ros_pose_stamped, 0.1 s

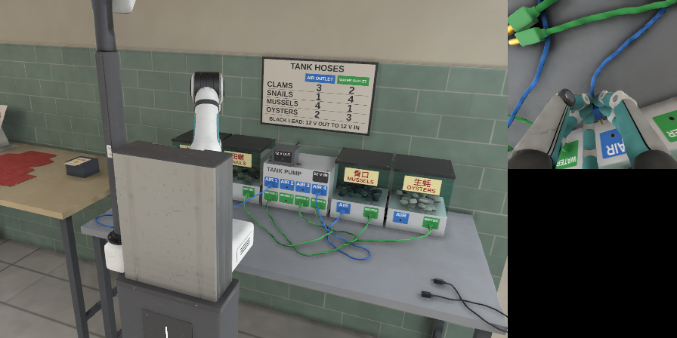R 594 222 42, 16 0 -99, 97 19 16, 12, tips 0 -12 145, 12 -1 145, 11 11 146, -13 6 145, -6 -3 143. Base. Camera -838 -469 751, 88 32 -34, 35 -94 2
pose: {position: {x: 0.5944, y: 0.2222, z: 0.0421}, orientation: {x: 0.632, y: 0.770, z: 0.051, w: 0.064}}
gripper: {position: 0.0119}
thumb: {thumb_x: 0.0000, thumb_y: -0.0115, thumb_z: 0.1451}
index: {index_x: 0.0117, index_y: -0.0010, index_z: 0.1450}
middle: {middle_x: 0.0114, middle_y: 0.0114, middle_z: 0.1460}
ring: {ring_x: -0.0126, ring_y: 0.0064, ring_z: 0.1448}
little: {little_x: -0.0061, little_y: -0.0032, little_z: 0.1427}
base: {forward: 0.0000, left: 0.0000, turn_left: 0.000}

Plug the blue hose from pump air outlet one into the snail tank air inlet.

pose: {position: {x: 0.6102, y: 0.2221, z: 0.0369}, orientation: {x: 0.593, y: 0.798, z: 0.062, w: 0.086}}
gripper: {position: 0.0004}
thumb: {thumb_x: 0.0000, thumb_y: 0.0019, thumb_z: 0.1370}
index: {index_x: -0.0085, index_y: 0.0026, index_z: 0.1314}
middle: {middle_x: -0.0040, middle_y: -0.0056, middle_z: 0.1319}
ring: {ring_x: 0.0045, ring_y: -0.0063, ring_z: 0.1312}
little: {little_x: 0.0083, little_y: 0.0027, little_z: 0.1319}
base: {forward: 0.0001, left: 0.0000, turn_left: 0.000}
